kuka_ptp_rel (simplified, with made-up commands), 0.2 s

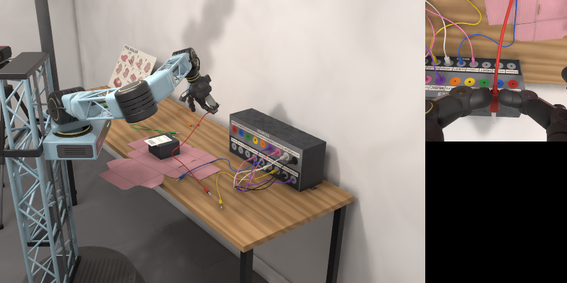R joints 53 74 103 128 -87 71 -45, 622 154 295, 36 25 -90, -57 82 0, 6, tips 0 -17 158, 30 95 176, 0 12 161, -30 95 177. Torso joints 538. Base. Camera 612 -1929 1112, 1 91 -42, 100 -1 0

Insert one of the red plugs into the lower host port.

PTP_REL {A1 -2.97, A2 1.64, A3 -4.84, A4 -0.63, A5 -4.41, A6 -1.69, A7 2.30}
GRIP(0.0)
